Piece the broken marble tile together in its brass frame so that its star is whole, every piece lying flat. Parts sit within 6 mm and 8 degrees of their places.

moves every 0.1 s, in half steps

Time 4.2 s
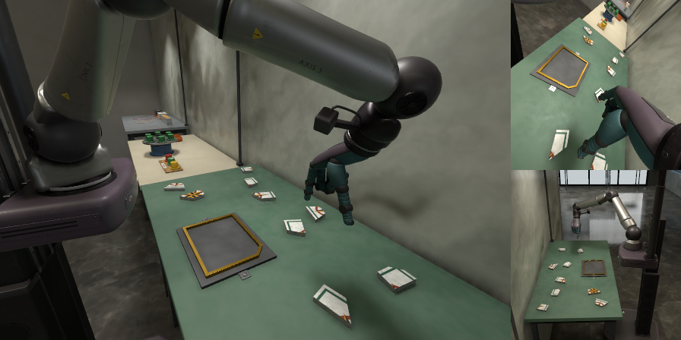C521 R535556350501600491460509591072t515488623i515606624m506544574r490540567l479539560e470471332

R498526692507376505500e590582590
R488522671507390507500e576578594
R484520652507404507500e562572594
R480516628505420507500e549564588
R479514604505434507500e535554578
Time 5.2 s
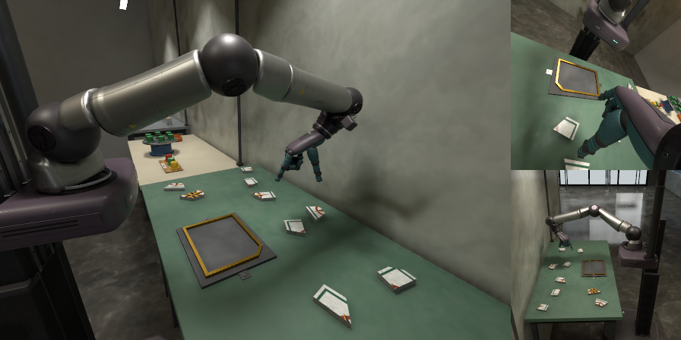C521 R531563404499600500400499497072t515488623i515606624m506544574r490540567l479539560e489493360

hold
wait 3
R497498496
R495496497
hold
hold
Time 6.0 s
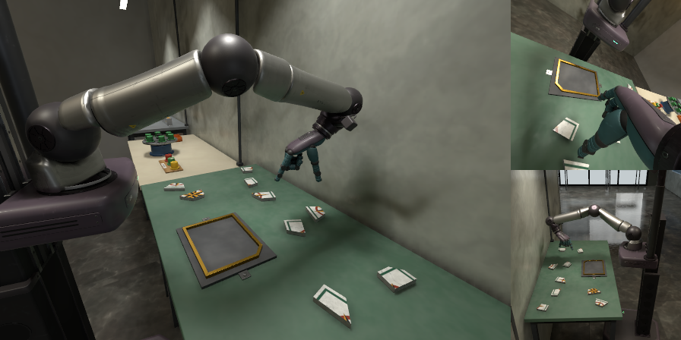C521 R531563404498600500400498497072t515488623i515606624m506544574r490540567l479539560e489493360

hold
R498528500t500504501i500496501
R498558498t500512502i500489502
R498580498t500512501i500486501
R498580498t500512500i500487500
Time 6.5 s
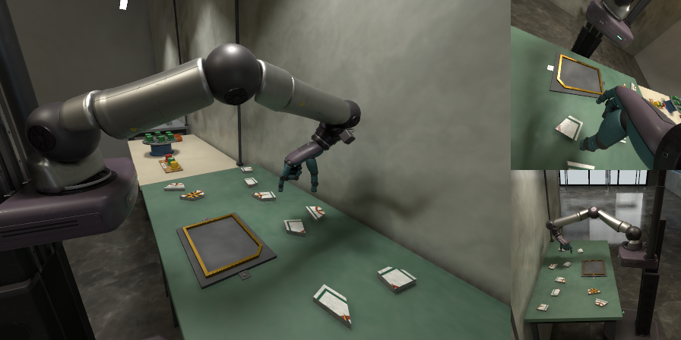C521 R531573404498600500400498497053t515500625i515592626m506544574r490540567l479539560e490497360

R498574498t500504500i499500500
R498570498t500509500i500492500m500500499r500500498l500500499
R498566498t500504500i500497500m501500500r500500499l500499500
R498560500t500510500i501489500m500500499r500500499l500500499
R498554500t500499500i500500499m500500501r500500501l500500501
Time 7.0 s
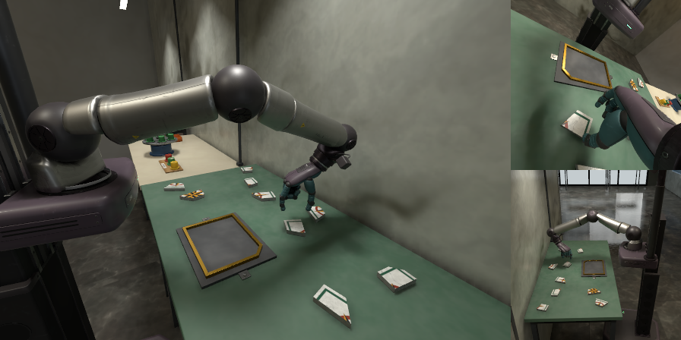C521 R531588404498600500400498497038t515511625i515582626m506544574r490540565l479539559e492505361

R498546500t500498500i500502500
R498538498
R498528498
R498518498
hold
